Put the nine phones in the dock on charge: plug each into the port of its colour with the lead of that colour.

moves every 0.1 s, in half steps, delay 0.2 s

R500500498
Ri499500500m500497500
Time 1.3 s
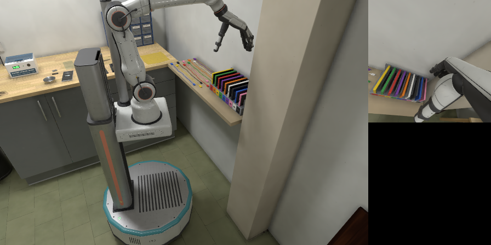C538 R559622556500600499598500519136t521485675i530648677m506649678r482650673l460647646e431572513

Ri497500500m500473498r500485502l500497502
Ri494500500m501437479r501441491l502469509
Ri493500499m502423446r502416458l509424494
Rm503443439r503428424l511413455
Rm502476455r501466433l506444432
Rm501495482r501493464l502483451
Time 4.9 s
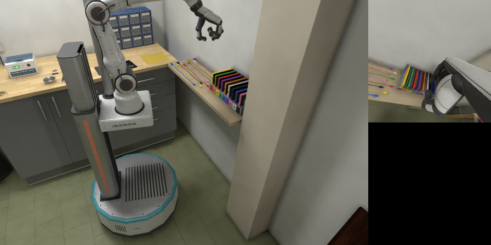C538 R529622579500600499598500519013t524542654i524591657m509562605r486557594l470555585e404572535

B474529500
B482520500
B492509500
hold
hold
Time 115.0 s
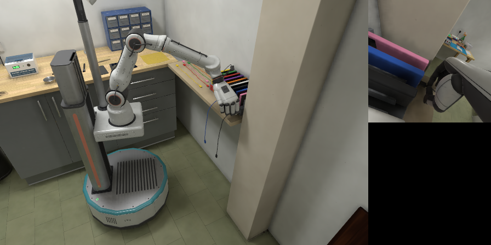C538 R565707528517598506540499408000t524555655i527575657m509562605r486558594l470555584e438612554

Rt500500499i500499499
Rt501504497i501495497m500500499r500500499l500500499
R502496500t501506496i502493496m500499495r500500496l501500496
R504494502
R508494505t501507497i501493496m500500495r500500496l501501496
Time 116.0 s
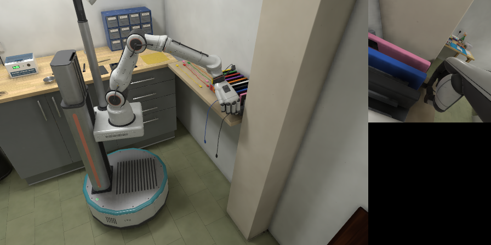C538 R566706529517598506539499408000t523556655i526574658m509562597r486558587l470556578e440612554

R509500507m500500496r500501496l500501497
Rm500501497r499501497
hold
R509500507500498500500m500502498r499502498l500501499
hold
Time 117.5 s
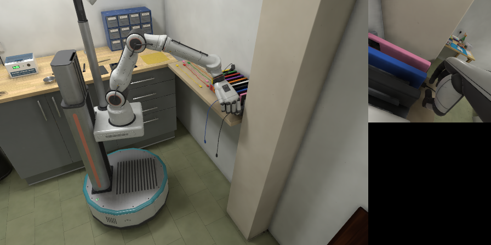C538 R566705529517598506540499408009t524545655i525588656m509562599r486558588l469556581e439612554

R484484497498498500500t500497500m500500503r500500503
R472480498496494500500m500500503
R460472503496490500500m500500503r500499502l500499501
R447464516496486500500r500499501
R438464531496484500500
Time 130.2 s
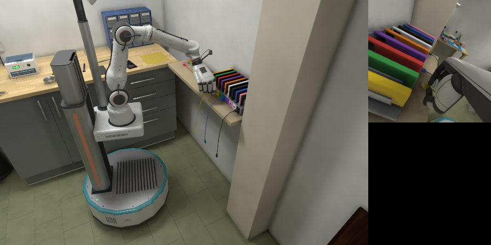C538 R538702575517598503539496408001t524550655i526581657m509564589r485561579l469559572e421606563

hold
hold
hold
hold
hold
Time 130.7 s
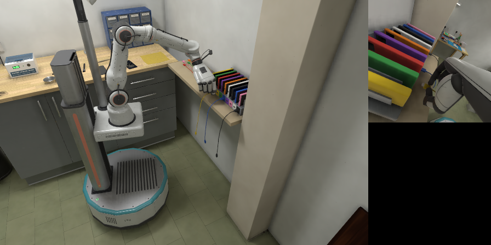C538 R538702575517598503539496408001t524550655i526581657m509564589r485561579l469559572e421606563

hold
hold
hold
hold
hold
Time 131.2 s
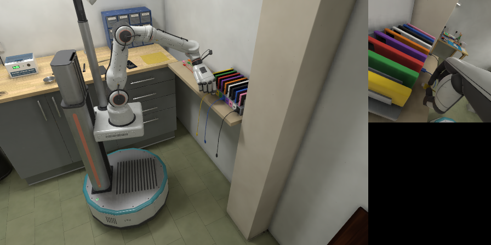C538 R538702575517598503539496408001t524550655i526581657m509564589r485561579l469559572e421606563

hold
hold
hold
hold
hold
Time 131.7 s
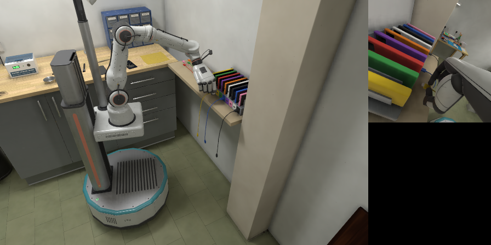C538 R538702575517598503539496408001t524550655i526581657m509564589r485561579l469559572e421606563

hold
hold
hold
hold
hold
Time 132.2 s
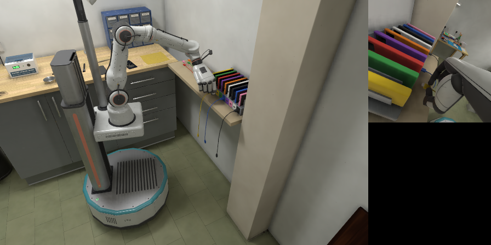C538 R538702575517598503539496408001t524550655i526581657m509564589r485561579l469559572e421606563

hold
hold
R506502502500498502500
R512504503
R516508505502496502500
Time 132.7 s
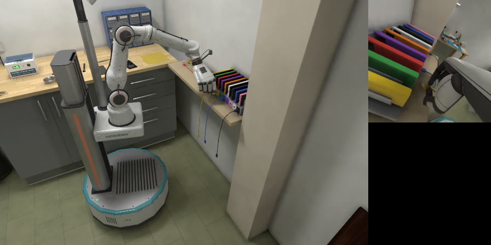C538 R538702575517598503539496408001t524550655i526581657m509564589r485561579l469559572e421606563

R519510507502494502500
R519508507
R514504505502498500500
R508500503
R506498502
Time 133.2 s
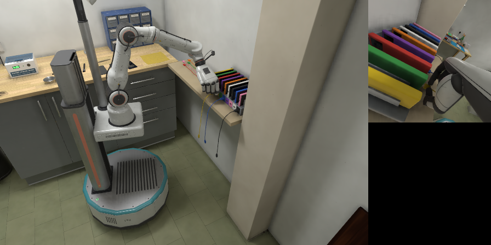C538 R543705577515599504543498410001t524550655i526581657m509564589r485561579l469559572e426607565

hold
R500498500
hold
hold
hold
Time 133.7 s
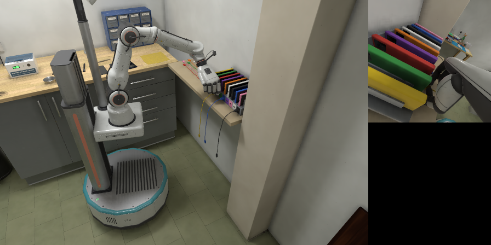C538 R544705578515599505543498410001t523550655i526581658m509564589r485561579l469559572e427608565

hold
hold
Rt502516492i503484491
Rt503518491i504483490
R500498502i504482490
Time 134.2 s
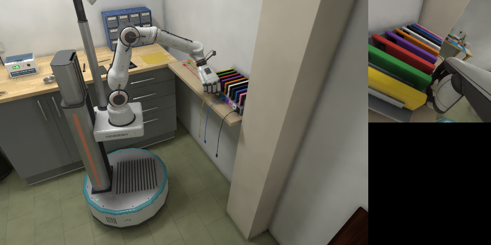C538 R544705578515599505543498410001t523550655i526581658m509564589r485561579l469559572e427608565

R502498502
R502498504
R502498504
R504498504
R506498502
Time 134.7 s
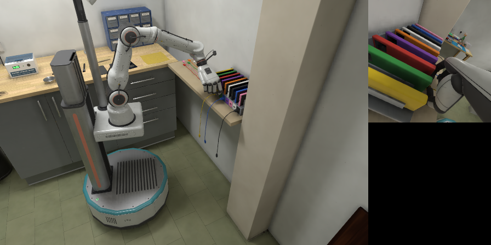C538 R545705578515599505543498410000t521552654i531581658m509564589r485561579l469559572e427608565

R504498502
R502498502t506516492i498482488
R502500504
hold
R502498504
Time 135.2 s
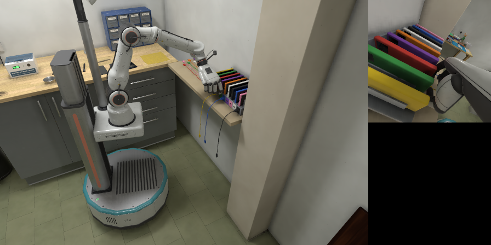C538 R546705579515599505543498410000t522552654i532581658m509564589r485561579l469559572e428608566

R500498502
Rt506516492i498481488
hold
hold
Rt503519490i504483489
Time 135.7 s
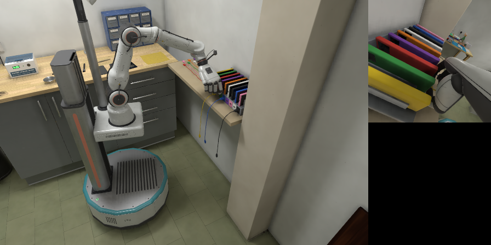C538 R546705579515599505543498410001t524551655i526581658m509564589r485561579l469559572e428608566

hold
hold
hold
hold
hold
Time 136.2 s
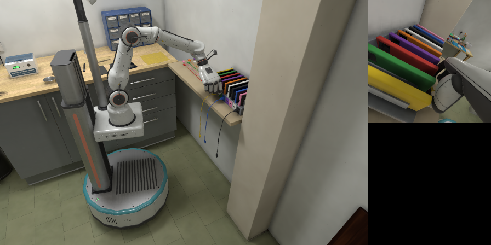C538 R546705579515599505543498410000t528551656i529581658m509564589r485561579l469559572e428608566

hold
hold
hold
hold
R498498498
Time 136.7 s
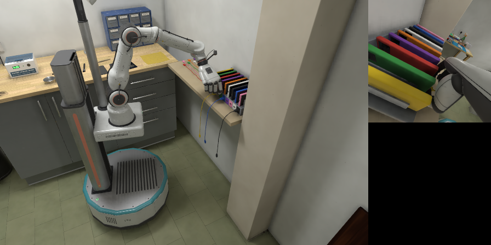C538 R546705579515599505543498410000t528551656i529581658m509564589r485561579l469559572e428608566

R496498498t500516491i500484490
R492498497
R487498493t500515492i500486491
R483496491t500514493i501487492
R481492490
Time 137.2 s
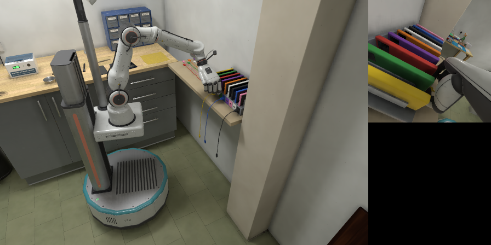C538 R545705579515599505543498410001t528550656i527581658m509564589r485561579l469559572e428608566

R475488488t500513493i503488493
R471484486
R466476483498500500500t499513493
R462466479
R456454478498498500500
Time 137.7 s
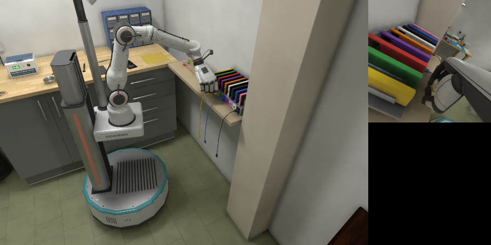C538 R539702576515599505543498410001t528550656i527581658m509564589r485561579l469559572e422606563

R452444478498498500500
R450430480496498500500
R453422484496496500500
R457410489498492500500
R464402497498488502500
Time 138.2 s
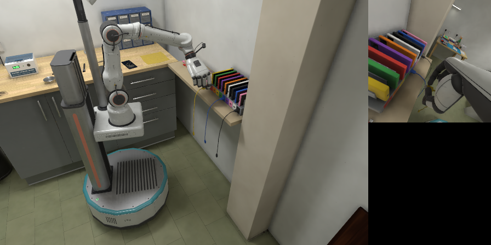C538 R527688570517599503545495411001t526550656i527581658m509564589r485561579l469559572e407603557

R471392508498484502500
R477386516498482502500
R480384520500482500500
R484380521500480500500
R484380523500480502500
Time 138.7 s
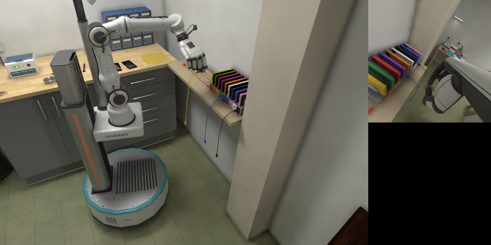C538 R519660571516599504556494417001t526550656i527581658m509564589r485561579l469559572e393603551

R486380525500480502500
R486380525500478500500
R486386525500478500500
R486396529502478500500
R493414535502476502500
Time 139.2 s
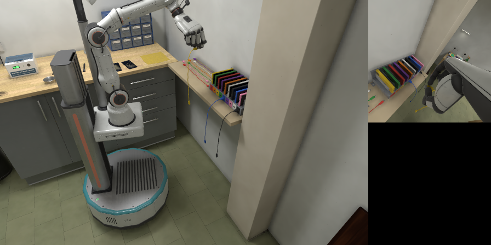C538 R514628578515599506570493429001t526550656i527581658m509564589r485561579l469559572e391603550

R497432542500472502500
R500450548500470500500
R504470552502470500500
R509484557502468500500
R511494561502466500500
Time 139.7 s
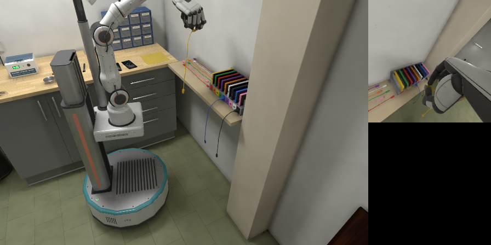C538 R512609589513599509585494448001t526550656i527581658m509564589r485561579l469559572e397603553

R511498563502466498500
R511500565504464498500
R511502565504464500500
R511500563502466500500
R513500563502466498500
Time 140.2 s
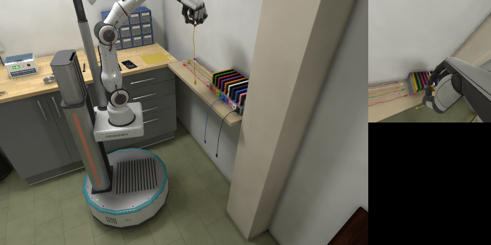C538 R515608606509599512597494478001t526550656i527581658m509564589r485561579l469559572e401603555

R511500559504468498500
R510500551504472500500
R507500542504476500500
R507500534502482500500
R504500522502488500500
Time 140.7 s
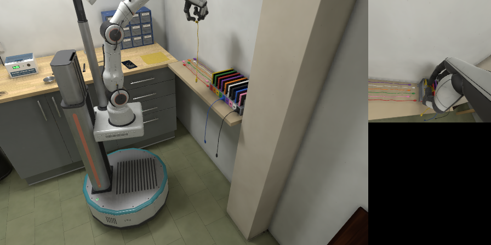C538 R517607622505599514600494507001t526550656i527581658m509564589r485561579l469559572e408603559

R503500514502492500500
hold
Rt500512494
hold
R498500498502500500500
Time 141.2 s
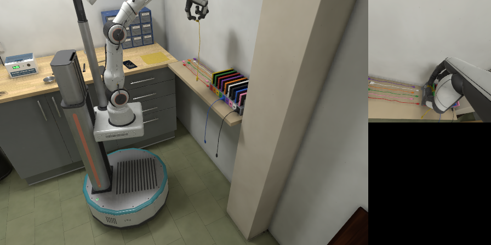C538 R518608626503599514599494515001t526550656i527581658m509564589r485561579l469559572e411604561

hold
hold
hold
hold
hold
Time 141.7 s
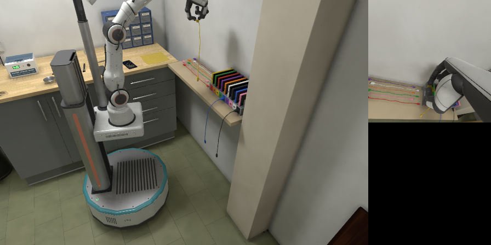C538 R518608627503599515599494515001t525550656i527581658m509564589r485561579l469559572e411604561

hold
hold
hold
R500502498
R498508500
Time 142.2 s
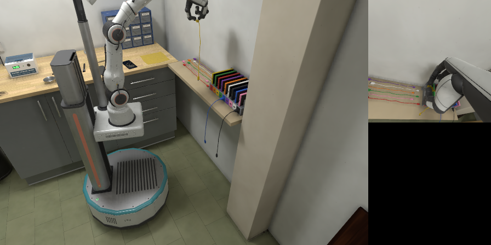C538 R518608627503599515599494515001t525550656i527581658m509564589r485561579l469559572e411604561

R498518500500498500500
R496528502500496498500
R496540504500496498500
R493548509500496500500
R489554515500494500500
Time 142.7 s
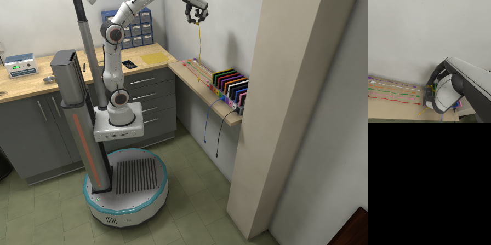C538 R517613627504599515598494517001t525550656i527581658m509564589r485561579l469559572e408603560

R484562523502492500500
R479568532500490500500
R473576542500488500500
R468580553500486500500
R465582557502486500500
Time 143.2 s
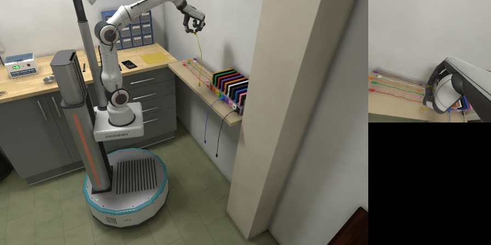C538 R513630634502599515597494525001t525550656i527581658m509564589r485561579l469559572e402603556

R461584561502486500500
R461584565502488500500
R462586571502490500500
R460586576502492500500
R460584577
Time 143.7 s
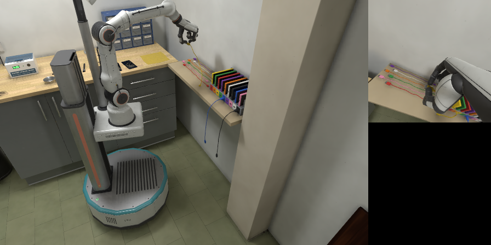C538 R503653651500599515593494536001t525550656i527581658m509564589r485561579l469559572e400603554

R460584581502496500500
R461586583500496500500
R461586583500496500500
R460586581502496500500
R462584579502496500500
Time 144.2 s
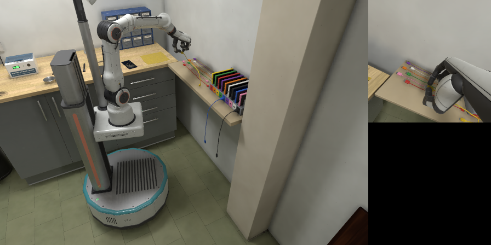C538 R492677673500599514591494541001t525550656i527581658m509564589r485561579l469559572e405603561

R464578575502496500500
R467572569
R473564558504498500500
R478554546
R485544533
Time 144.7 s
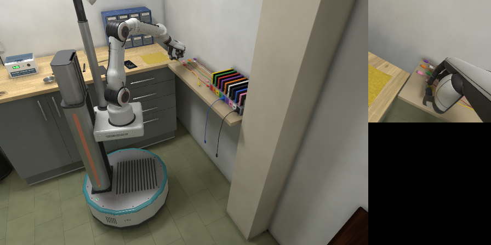C538 R482699693499599514590495544001t525550656i527581658m509564589r485561579l469559572e411606576

R490534523502500500500
R495524512
R498516506
R500508500
R500504498
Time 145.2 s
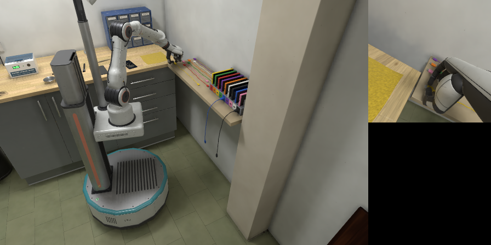C538 R479709701499599515589494545001t525550656i527581658m509564589r485561579l469559572e413609584

hold
hold
Rt501506497i500494496
Rt500500501i500499500l500500501
Rt500499500i500501500l500500501
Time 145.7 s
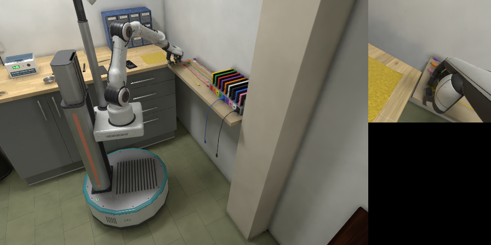C538 R479710701499599516589494545001t525550655i527581658m509564589r485561579l469559572e414609585

Rt500498500i500502500l501500500
Rt500497500i500503500l501500500
Rt500495500i499507500m500499505r500498503l501498503
Rt500492499i499509499m500498510r501496505l500499505
Rt500494499i498507499m500497511r501497509l501497508
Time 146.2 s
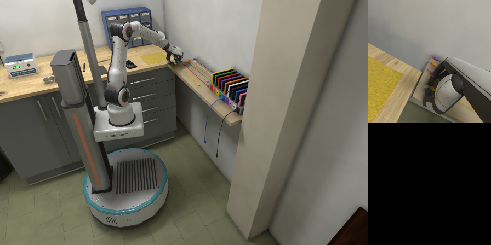C538 R479710701499599515589494545005t525548656i527583658m509564589r485561579l469559572e414609585

Rt500497499m500499510r500499505
Rm500500507r500500504l500500504
Rr500500503l501500502
Rl501500502
Rr500500503l501500502
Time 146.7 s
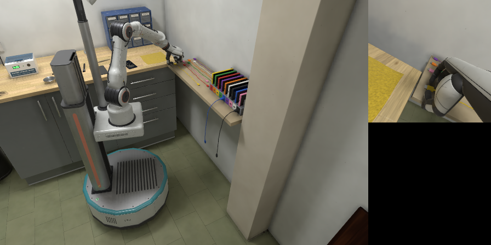C538 R479710701499599516589494545014t525542654i525591657m509562604r486558588l469557581e414609585

Rm500500501r500500503l500500502
Rr500500503
Rl501499501
Rl501499501
hold
R498496498
R498492498
R496488496
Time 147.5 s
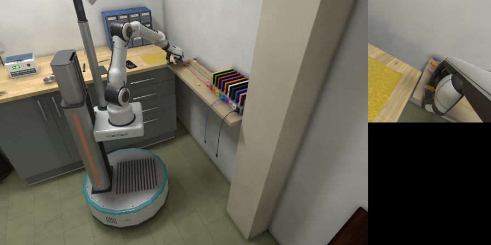C538 R479710701499599516589494545014t525542654i525591657m509562605r486557593l470555584e414609585

R493484493
R489484491
R489484491500500502500
R489484491
R491486491
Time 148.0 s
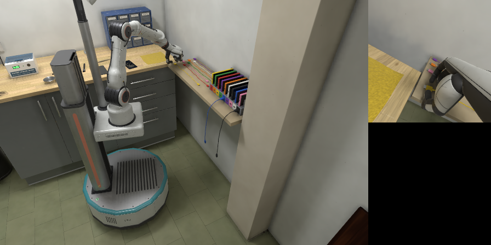C538 R477707700499599516589494544014t525542654i525591657m509562605r486557593l470555585e413608583

R492492495
R496496496
hold
hold
hold
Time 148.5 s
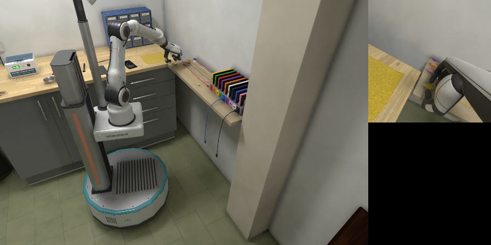C538 R475705699498599516589495544014t525542654i525591657m509562605r486557593l470555585e411608581

hold
R506502500496496498500i500499499
R510506499494494497500t500503499i500496498m500500499r500500499l500500499
R516512499492492497500t500502500i500498500m499500500r500500501l501500500
R518514497490490495500i500499500r499500500l501500500
R516514497492492495500t500505499i501496499m500500497r500500497l500501497
R512512497494494497500t500499500i500499500m500500501r499500500l499500500
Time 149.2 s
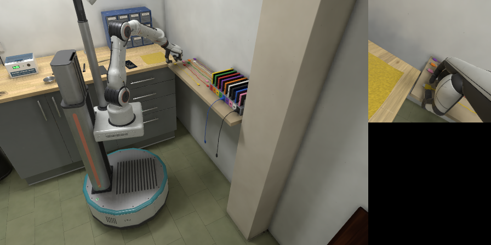C538 R478707699499599511587495548011t525543654i525589656m509562605r486557593l470555584e413608583

R506512498t500503499i500496499m500500499r500500499l500500499
R502508498t499499501i499501501m500500502r500500502l500500502
R500504498t500500501l501500501
hold
hold
